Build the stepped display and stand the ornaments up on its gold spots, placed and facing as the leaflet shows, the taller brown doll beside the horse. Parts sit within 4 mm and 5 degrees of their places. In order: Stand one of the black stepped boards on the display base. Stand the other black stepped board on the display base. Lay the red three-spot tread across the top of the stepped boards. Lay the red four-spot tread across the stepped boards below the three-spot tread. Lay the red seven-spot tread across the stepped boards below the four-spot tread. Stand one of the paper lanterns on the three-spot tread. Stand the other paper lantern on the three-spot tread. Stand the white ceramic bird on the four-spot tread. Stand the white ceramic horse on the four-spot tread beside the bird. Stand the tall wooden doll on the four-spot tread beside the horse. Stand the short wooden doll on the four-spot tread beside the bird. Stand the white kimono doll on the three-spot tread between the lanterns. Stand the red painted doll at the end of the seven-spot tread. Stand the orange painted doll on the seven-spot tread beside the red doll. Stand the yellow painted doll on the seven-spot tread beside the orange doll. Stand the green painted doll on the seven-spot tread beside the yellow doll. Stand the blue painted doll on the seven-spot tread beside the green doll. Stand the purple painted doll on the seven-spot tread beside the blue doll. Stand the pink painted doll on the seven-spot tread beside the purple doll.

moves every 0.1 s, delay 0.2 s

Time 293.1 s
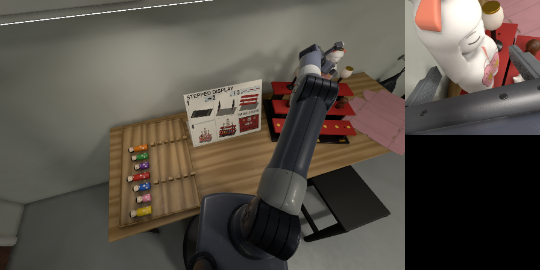C557 R654626434576552540547500412105e577578334 E506557

R456482475505510506460
R454485474507513507460
R454487473508515507460
R454489472508516507465
R454491471509516506500
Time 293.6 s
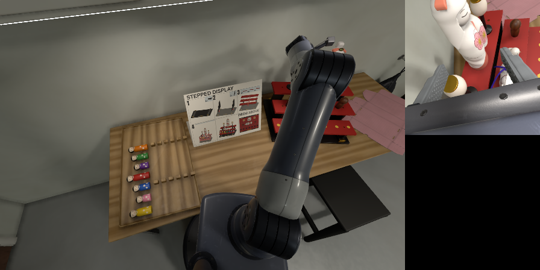C557 R629615420576556533532512406072e561552323 E506557

R453493471510516505500
R453495471510516505500
R453498472510516505500
R453500473510515505500
R452502474511515504500
